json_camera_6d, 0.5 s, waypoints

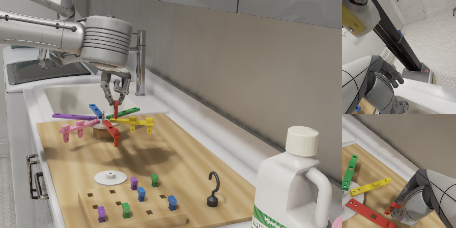R -173 -42 1338, -4 95 30, 92 -8 37, 2, tips 16 36 134, 18 61 135, 7 48 68, -12 47 60. L -517 -207 1791, -4 95 30, 37 -26 89, 38, tips 14 -23 134, 26 -77 136, 7 -77 136, -11 -43 71. Base. Camera 541, 4 -95 -30
{"right": {"position": [-0.173, -0.042, 1.338], "rotation": [-0.380, -0.291, 0.878, 0.924, -0.080, 0.373], "gripper": 0.002, "thumb": [0.016, 0.036, 0.134], "index": [0.018, 0.061, 0.135], "middle": [0.007, 0.048, 0.068], "ring": [-0.012, 0.047, 0.060]}, "left": {"position": [-0.517, -0.207, 1.791], "rotation": [-0.929, -0.148, 0.340, 0.368, -0.259, 0.893], "gripper": 0.038, "thumb": [0.014, -0.023, 0.134], "index": [0.026, -0.077, 0.136], "middle": [0.007, -0.077, 0.136], "ring": [-0.011, -0.043, 0.071]}, "base": [0.000, 0.000, 0.000]}

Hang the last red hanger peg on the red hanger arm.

{"right": {"position": [-0.183, -0.037, 1.360], "rotation": [-0.374, -0.289, 0.881, 0.927, -0.075, 0.369], "gripper": 0.000, "thumb": [0.017, 0.047, 0.131], "index": [0.019, 0.051, 0.132], "middle": [0.007, 0.048, 0.069], "ring": [-0.012, 0.047, 0.060]}, "left": {"position": [-0.517, -0.207, 1.790], "rotation": [-0.932, -0.144, 0.332, 0.360, -0.266, 0.894], "gripper": 0.038, "thumb": [0.014, -0.023, 0.134], "index": [0.026, -0.077, 0.136], "middle": [0.007, -0.077, 0.135], "ring": [-0.011, -0.043, 0.071]}, "base": [0.000, 0.000, 0.000]}
